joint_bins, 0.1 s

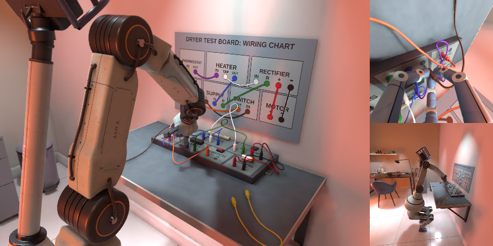R joints -5 -3 121 60 35 -97, 474 166 70, 38 54 -75, 43 61 66, 9, tips 0 -13 145, 11 7 147, -11 6 146. Torso joints 19. Base. Camera -260 -480 505, 71 61 -36, 65 -76 1

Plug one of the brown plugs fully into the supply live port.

129 128 131 136 127 119 0 128 128 128 128 128 128 128 128 128 128 128 128 128
